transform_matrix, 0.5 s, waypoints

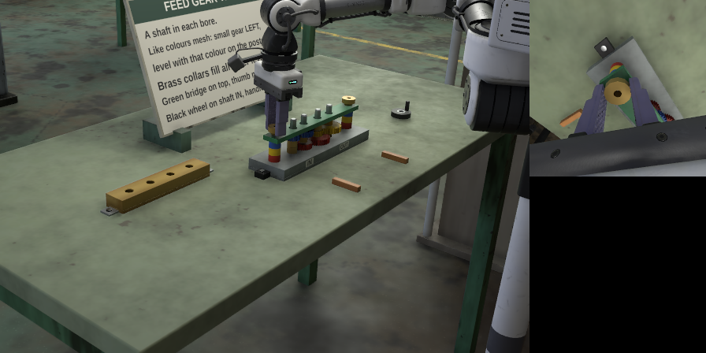R 680 -8 917, 0 0 -100, 93 -37 -1, 29. Base. Camera -138 1041 1411, 57 -71 -41, -77 -64 4
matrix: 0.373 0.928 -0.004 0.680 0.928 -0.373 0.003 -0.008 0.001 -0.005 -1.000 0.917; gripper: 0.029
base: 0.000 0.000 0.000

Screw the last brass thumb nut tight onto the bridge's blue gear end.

matrix: 0.391 0.920 -0.006 0.680 0.920 -0.391 0.004 -0.008 0.002 -0.007 -1.000 0.916; gripper: 0.044
